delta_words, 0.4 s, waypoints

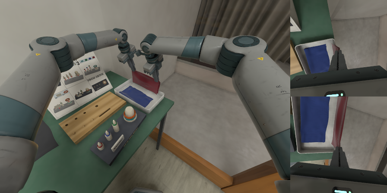R 77 414 605, 21 94 26, 59 -34 73, 2. L -87 411 737, 21 94 27, 59 -34 73, 2. Base. Head 7 43. Camera 567, 0 68 73, 100 0 0

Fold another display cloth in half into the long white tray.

R down 3 open 1 L left 1 down 5 near 1 tipnear 1 tipleft 1 open 1 B500500500
